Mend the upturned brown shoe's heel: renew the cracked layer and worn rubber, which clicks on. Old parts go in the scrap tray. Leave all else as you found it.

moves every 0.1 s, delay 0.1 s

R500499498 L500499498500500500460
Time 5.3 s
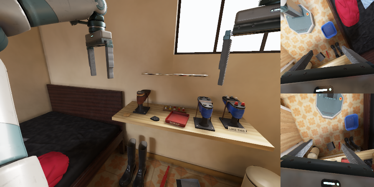C516 R572515322500600500425500566128e576470239 L458516380500600500425500566128e409480318 E541516

L495507501500498500460
L488519504500494500460
L479534509500490500484
L472545512500487500500
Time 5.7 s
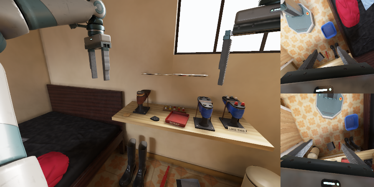C516 R572515322500600500425500566128e575470239 L455520382500600500422500563075e407481318 E541516

L469550514500485500500
L469552514501485500500
L472546512501486500500e477522503
L477538510501489500500
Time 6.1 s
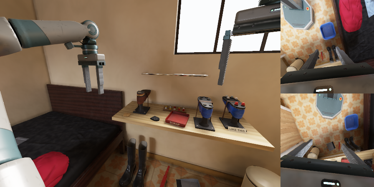C516 R572515322500600500425500566128e576470239 L445538387500600500412500548075e397490320 E541516

L484525506500492501500
hold
L497503500
hold
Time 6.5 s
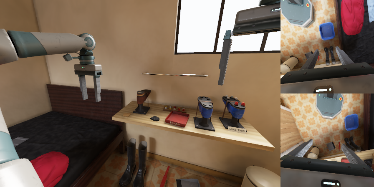C516 R573515322500600500425500566128e576470239 L439547389500600500408500540075e392495320 E541516

hold
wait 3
L500497497
hold
hold
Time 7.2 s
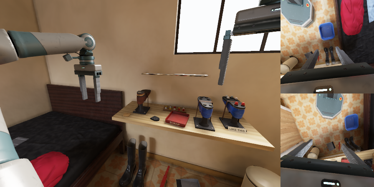C516 R573515322500600500425500566128e576470239 L439547389500600500408500539075e392495320 E541516

hold
hold
B502500500
B508501501
L501499499 B515502501
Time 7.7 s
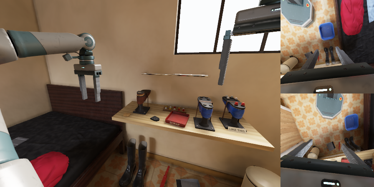C516 R573515322500600500425500566128e576470239 L439546389500600500408500540075e392495320 E541516

B523503501
B531503502
B538504503
B543505503
